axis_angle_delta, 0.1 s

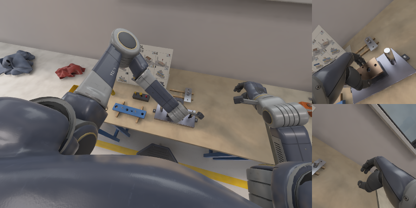R 472 -309 253, 34 -2 -94, 94 -6 34, 30, tips 15 24 125, 24 69 125, 7 70 125, -10 40 66, -22 39 59. L 390 -46 97, -1 0 -100, -100 1 1, 50, tips 16 -15 124, 24 -80 125, 6 -80 125, -10 -43 56, -22 -41 51. Base. Head 14 62. Camera 96 13 691, 45 12 -88, 24 -97 0

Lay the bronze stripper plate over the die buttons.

right position: 0.0 0.0 0.1; gripper: 3.0; thumb: -0.1 0.0 0.0; middle: 0.0 0.0 0.0; ring: 0.0 0.0 -0.1; little: 0.1 0.0 0.0
left position: 0.1 0.0 -0.9; rotation: -0.05 0.04 1.00 0.9; gripper: 3.6; thumb: 0.2 -2.9 -0.7; index: -0.1 1.5 -0.2; middle: 0.0 1.6 -0.4; ring: 0.0 0.0 0.0; little: 0.0 0.0 0.0
base: 0.0 0.0 0.0
head: 0.0 -0.1
